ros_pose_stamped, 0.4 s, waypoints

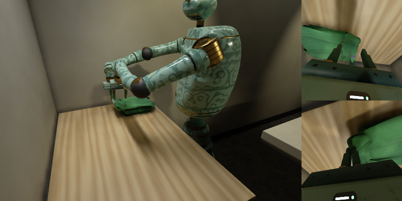R 587 -106 109, -2 5 -100, -88 -48 -1, 6. L 503 5 164, 10 -19 -98, 91 41 2, 60. Base. Camera 237 946 560, 7 -91 -40, -100 -7 0
right_pose: {position: {x: 0.5875, y: -0.1061, z: 0.1086}, orientation: {x: -0.861, y: 0.508, z: 0.019, w: 0.016}}
right_gripper: {position: 0.0062}
left_pose: {position: {x: 0.5030, y: 0.0054, z: 0.1641}, orientation: {x: 0.540, y: 0.834, z: -0.053, w: 0.097}}
left_gripper: {position: 0.0595}
base: {forward: 0.0000, left: 0.0000, turn_left: 0.000}

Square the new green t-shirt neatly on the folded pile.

right_pose: {position: {x: 0.5874, y: -0.1062, z: 0.1091}, orientation: {x: -0.860, y: 0.510, z: 0.018, w: 0.015}}
right_gripper: {position: 0.0042}
left_pose: {position: {x: 0.4830, y: 0.0039, z: 0.1741}, orientation: {x: 0.616, y: 0.782, z: -0.038, w: 0.085}}
left_gripper: {position: 0.0640}
base: {forward: 0.0001, left: -0.0001, turn_left: 0.000}
